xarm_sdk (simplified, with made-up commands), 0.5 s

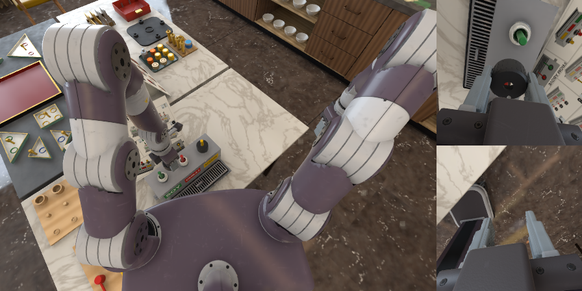R 331 -457 1069, -1 0 -100, 1 -100 0, 48. L 321 127 1002, -1 2 -100, 78 62 1, 49. Base. Camera 6 -11 1693, 46 -7 -89, -15 -99 0
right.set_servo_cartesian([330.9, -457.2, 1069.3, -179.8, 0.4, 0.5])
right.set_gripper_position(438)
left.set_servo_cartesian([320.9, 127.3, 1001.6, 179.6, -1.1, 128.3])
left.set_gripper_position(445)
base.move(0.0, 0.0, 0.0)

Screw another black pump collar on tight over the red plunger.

left.set_servo_cartesian([341.4, 115.5, 1004.9, 176.8, 3.9, 129.4])
left.set_gripper_position(404)
